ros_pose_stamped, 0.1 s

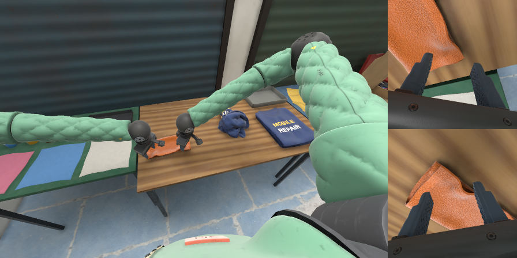R 615 -90 886, 20 2 -98, -77 62 -14, 56. L 613 105 888, 20 2 -98, -77 62 -14, 53. Base. Head -14 46. Camera 143 -19 1507, 67 -17 -72, -25 -97 0
right_pose: {position: {x: 0.6150, y: -0.0901, z: 0.8861}, orientation: {x: -0.433, y: 0.896, z: -0.035, w: 0.094}}
right_gripper: {position: 0.0561}
left_pose: {position: {x: 0.6128, y: 0.1045, z: 0.8884}, orientation: {x: -0.434, y: 0.896, z: -0.034, w: 0.095}}
left_gripper: {position: 0.0532}
base: {forward: 0.0000, left: 0.0000, turn_left: 0.000}
head: {pan: -0.249, tilt: 0.797}

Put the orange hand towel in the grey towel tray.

right_pose: {position: {x: 0.6196, y: -0.0897, z: 0.8829}, orientation: {x: -0.492, y: 0.866, z: -0.035, w: 0.084}}
right_gripper: {position: 0.0565}
left_pose: {position: {x: 0.6170, y: 0.1041, z: 0.8850}, orientation: {x: -0.492, y: 0.865, z: -0.038, w: 0.088}}
left_gripper: {position: 0.0562}
